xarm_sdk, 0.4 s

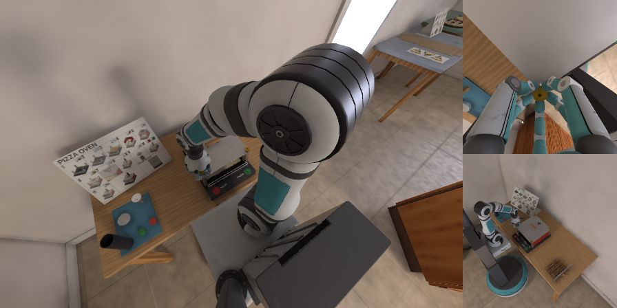R 360 89 201, 1 0 -100, -100 2 -1, 21, tips 0 -19 146, 18 -6 145, 11 15 145, -11 15 145, -18 -6 145. Base. Camera 1 149 845, 48 -30 -83, -53 -85 0
arm.set_servo_cartesian([359.9, 88.5, 200.5, -179.6, 0.1, -90.9])
arm.set_gripper_position(114)
arm.move_thumb(0.0, -18.6, 145.6)
arm.move_index(17.9, -6.3, 145.2)
arm.move_middle(10.7, 14.6, 145.3)
arm.move_ring(-11.4, 15.4, 145.3)
arm.move_little(-17.7, -5.8, 144.9)
base.move(0.0, 0.0, 0.0)

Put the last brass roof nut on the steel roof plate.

arm.set_servo_cartesian([359.9, 88.6, 182.3, -179.5, 0.1, -90.9])
arm.set_gripper_position(34)
arm.move_thumb(0.0, -7.4, 139.6)
arm.move_index(3.9, 1.7, 137.2)
arm.move_middle(1.7, 2.6, 137.3)
arm.move_ring(-0.6, 3.2, 136.3)
arm.move_little(-2.9, -2.4, 136.9)
